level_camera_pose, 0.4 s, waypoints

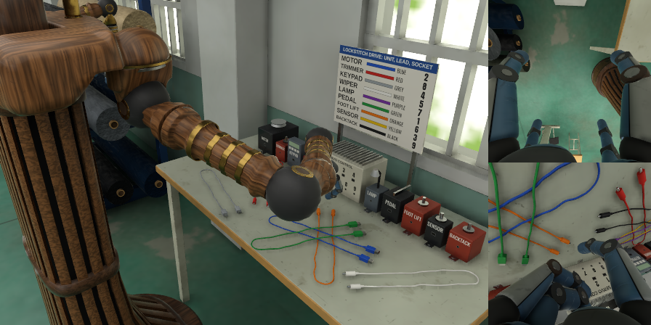R 237 741 1215, 10 89 43, 22 -45 87, 0, tips 0 32 124, 35 0 179, 0 -31 67, -35 0 179. L -581 478 1860, 0 100 0, 99 0 -14, 195, tips 0 110 179, 110 0 179, 0 -110 179, -110 0 179. Base. Camera 1640, -1 45 89, 100 2 0
R559685554510589543522455587000t500500500i500500500m500500500r500500500 L355619715500600500599500486195t500500500i500500500m500500500r500500500 B500500500

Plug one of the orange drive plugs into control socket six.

R560693550510591541523458588000t500502498i499500499m501539459r499500500
